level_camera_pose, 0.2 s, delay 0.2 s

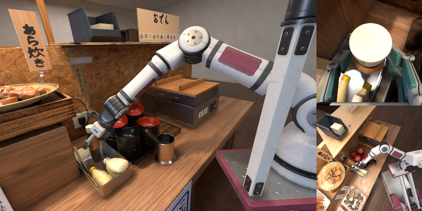R -314 385 551, -62 75 22, 33 0 94, 68. Camera 1219, -1 37 93, 100 4 0
R422596388438575522533500594068

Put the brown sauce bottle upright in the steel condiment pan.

R429588386437575522533500594078
